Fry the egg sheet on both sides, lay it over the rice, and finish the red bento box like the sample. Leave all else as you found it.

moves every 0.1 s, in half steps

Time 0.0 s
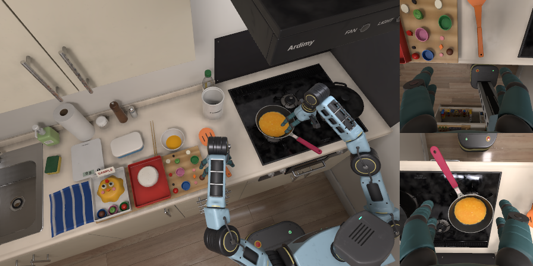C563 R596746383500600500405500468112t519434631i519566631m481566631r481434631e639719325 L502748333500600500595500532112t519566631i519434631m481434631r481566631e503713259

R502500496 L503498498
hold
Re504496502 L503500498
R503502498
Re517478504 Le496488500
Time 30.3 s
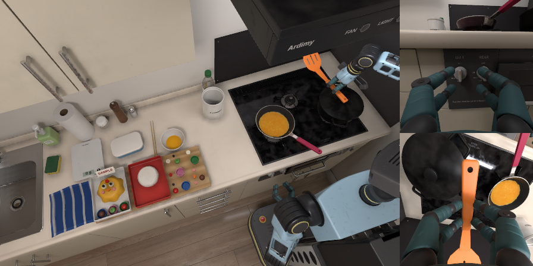C563 R640730421491599513417500444015t519487630i519518631m481515631r481486630e703681365 L589831331473495596596501527039t519527631i519472631m481472631r481527631e562777247

L491524501490492495500
hold
hold
hold
hold
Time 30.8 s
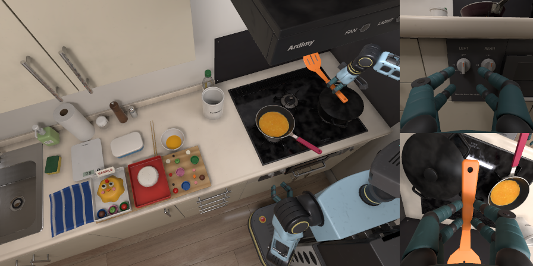C563 R640730421491599513417500444015t519487630i519518631m481515631r481486630e703681365 L587834331470500595595500530039t519527631i519472631m481472631r481527631e563777247

hold
hold
hold
R498498497 L498500501
hold
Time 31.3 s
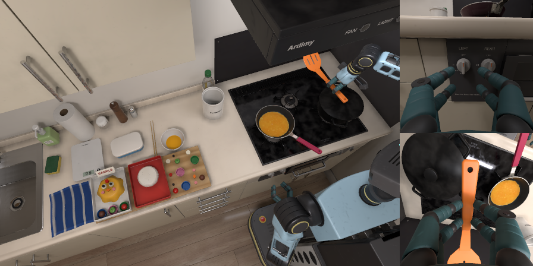C563 R640730421491599513417500444015t519487630i519518631m481515631r481486630e703681365 L587834331470500595595500530039t519527631i519472631m481472631r481527631e563777247

hold
hold
hold
hold
hold
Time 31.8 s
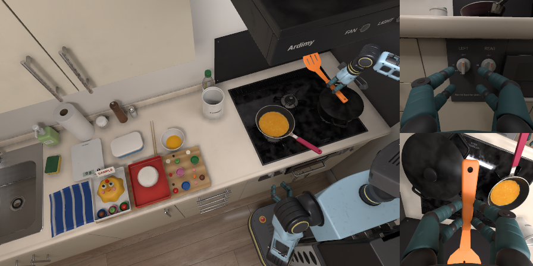C563 R640730421491599513417500444015t519487630i519518631m481515631r481486630e703681365 L587834331470500595595500530039t519527631i519472631m481472631r481527631e563777247

hold
hold
hold
hold
hold
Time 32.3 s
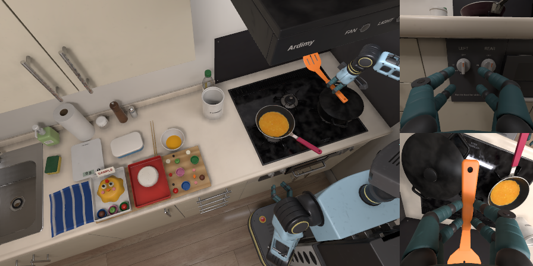C563 R640730421491599513417500444015t519487630i519518631m481515631r481486630e703681365 L587834331470500595595500530039t519527631i519472631m481472631r481527631e563777247

hold
hold
hold
hold
hold
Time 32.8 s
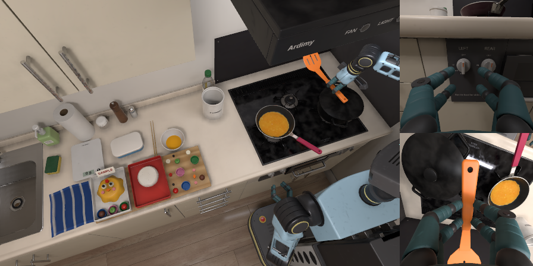C563 R640730421491599513417500444015t519487630i519518631m481515631r481486630e703681365 L587834331470500595595500530039t519527631i519472631m481472631r481527631e563777247

hold
hold
hold
hold
hold
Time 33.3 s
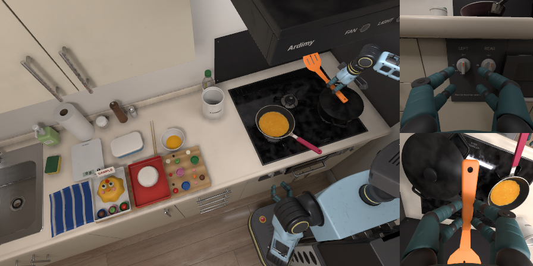C563 R640730421491599513417500444015t519487630i519518631m481515631r481486630e703681365 L587834331470500595595500530039t519527631i519472631m481472631r481527631e563777247

hold
L493498511
L484498524
L476496541
L471496548
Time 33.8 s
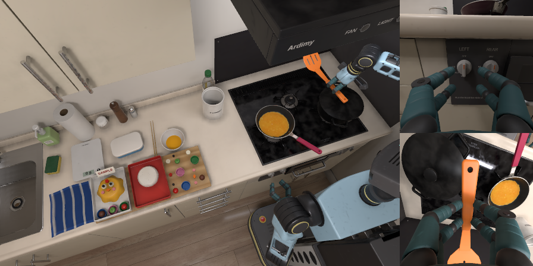C563 R640730421491599513417500444015t519487630i519518631m481515631r481486630e703681365 L585834335470500595595500530039t519527631i519472631m481472631r481527631e562778249

L472496550
L479498543
L484498535
L488498531
L490498525
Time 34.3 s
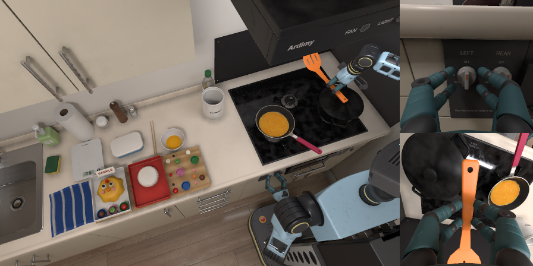C563 R640730421491599513417500444015t519487630i519518631m481515631r481486630e703681365 L581833344470500595595500530039t519527631i519472631m481472631r481527631e561779252

L493500519
L496500512
hold
hold
hold
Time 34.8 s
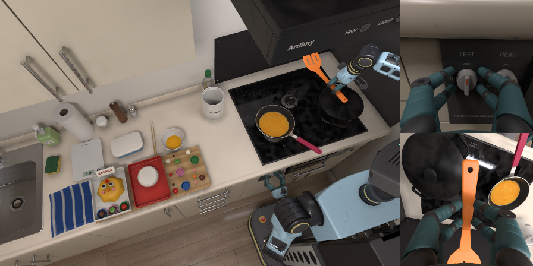C563 R640730421491599513417500444015t519487630i519518631m481515631r481486630e703681365 L580833347470500595595500530039t519527631i519472631m481472631r481527631e561780254

hold
Lt500497500i500503500m500502500r500497500
Lt500495500i500505500m500505500r500495500
Lt500495500i500505500r500494500
Lt500495500i500506500m500505500r500494500
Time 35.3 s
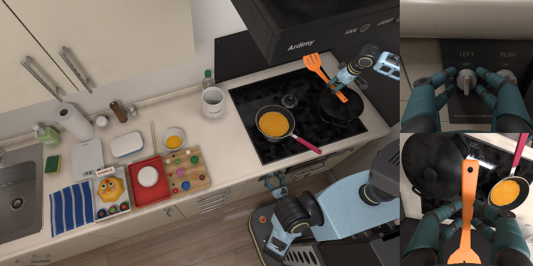C563 R640730421491599513417500444015t519487630i519518631m481515631r481486630e703681365 L580833347470500595595500530031t519523631i519476631m481476631r481523631e561780254

Lt500495500i500506500m500505500r500494500
Lt500495500i500506500m500505500r500494500
Lt500495500i500506500m500505500r500499500
Lt500494500i500506500m500505500
Lt500495500i500506500m500502500
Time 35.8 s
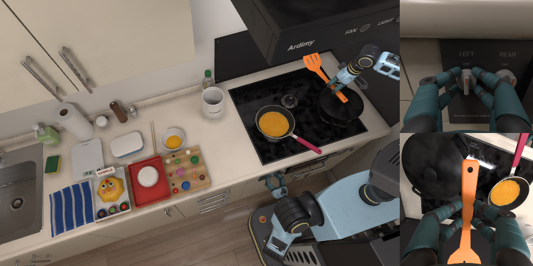C563 R640730421491599513417500444015t519487630i519518631m481515631r481486630e703681365 L580833347470500595595500530017t519516631i519484631m481481631r481519632e561780254

Lt500499499i500502499r500497499
L499498498t500493497i500510496m500511496r500488496
Lt500489495i500516492m500517493r500481493
Li500516493m500518493r500481493
L499500498501500497500
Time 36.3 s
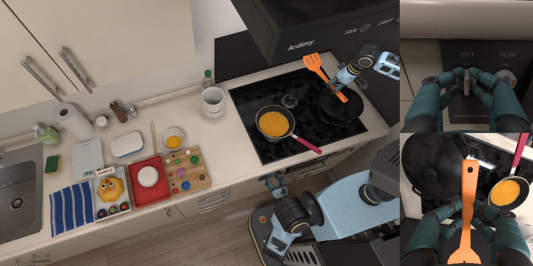C563 R640730421491599513417500444015t519487630i519518631m481515631r481486630e703681365 L580833347470500595595500530005t519510629i519490630m481484631r481518631e560780254

L499500498502500492500t499493497
L499500498505500481500i500514494m500517493r500481492
L501500497509500469500t499491496i500515492m500519491r500479491
L501500497515500456500t499490495i500517491m500521490r500477489
L501500497518500445500t499489495i500519490m500523489r500475489
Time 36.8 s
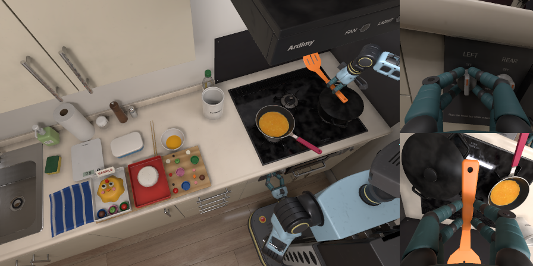C563 R640730421491599513417500444015t519487630i519518631m481515631r481486630e703681365 L580833347470500595594483530004t519510629i519490630m481484631r481517631e560780254

L501500497522500433500
L501500497525500422500
L501500497527500413500
L502500499530500407500
L502498499531500401500
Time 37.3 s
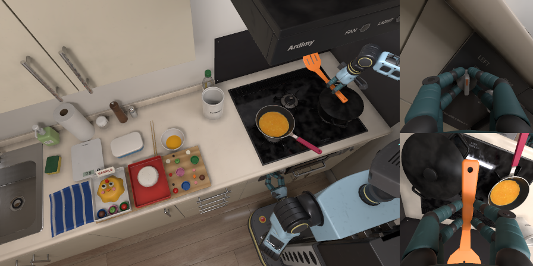C563 R639730421491599513417500444015t519487630i519518631m481515631r481486630e703681365 L580833347470500595568430522003t519509629i519490630m481484631r481517631e557781256

L502498499532500399500
L502498499532502399500
L502496499533502400500
L502496499530502404500
L502496499530500407500
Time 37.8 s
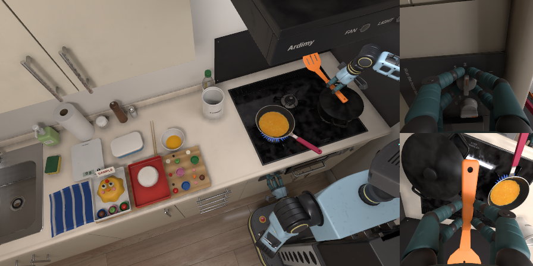C563 R639730421491599513417500444015t519487630i519518631m481515631r481486630e703681365 L580834347470500595501400501003t519509629i519490630m481484631r481517631e555781258

L502496499528500415500
L502496499526500423500
L502494499521500435500
L502494499519500446500
L502494499515500460500
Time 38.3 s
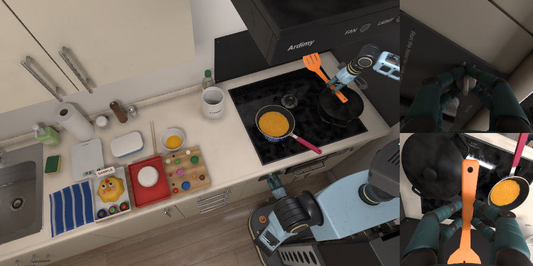C563 R639730421491599513417500444015t519487630i519518631m481515631r481486630e703681365 L580834347469501595452413485003t519508629i519489630m481483631r481516631e553781259

L502494499511502472500
hold
hold
L502494499503500498500
hold
